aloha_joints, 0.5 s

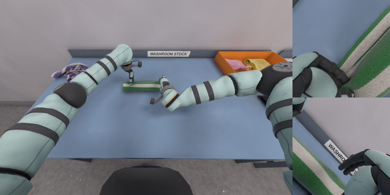R joints 98 48 -103 115 36 -93 145, 592 -89 860, 52 1 -85, 85 1 52, 62, tips 13 2 104, 18 76 106, 3 77 106. L joints 84 24 -47 50 92 -108 71, 645 94 835, -47 0 -88, -88 0 47, 13, tips 12 -25 105, 17 -50 105, 3 -52 105. Torso joints 172. Base. Head 0 40. Camera 191 0 1279, 60 0 -80, 0 -100 0
[1.467, 0.428, -0.823, 0.873, 1.607, -1.883, 1.233, 0.17, 0.012, -0.025, 0.105, 0.017, -0.050, 0.105, 0.003, -0.052, 0.105, 1.707, 0.846, -1.795, 2.000, 0.635, -1.626, 2.524, 0.77, 0.013, 0.002, 0.104, 0.018, 0.076, 0.106, 0.003, 0.077, 0.106, 0.172, 0.000, 0.000, 0.000, 0.000, 0.700]

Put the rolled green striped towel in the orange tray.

[1.466, 0.427, -0.824, 0.873, 1.605, -1.880, 1.232, 0.14, 0.013, -0.028, 0.104, 0.017, -0.050, 0.105, 0.003, -0.053, 0.105, 1.690, 0.835, -1.799, 1.979, 0.614, -1.616, 2.525, 0.77, 0.013, 0.002, 0.104, 0.018, 0.076, 0.106, 0.003, 0.077, 0.106, 0.172, 0.000, 0.000, 0.000, -0.001, 0.700]
